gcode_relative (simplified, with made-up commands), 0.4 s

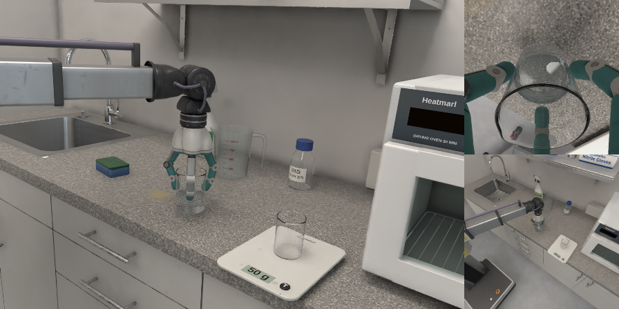R 357 691 67, 0 0 -100, 98 20 0, 63, tips 0 -39 146, 35 20 146, -34 20 146. Camera 951 24 420, -56 78 -29, 80 60 7

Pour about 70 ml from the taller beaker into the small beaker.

G91 G1 X0.0 Y0.0 Z5.6 A0.0 B0.0 C0.0 S48.2
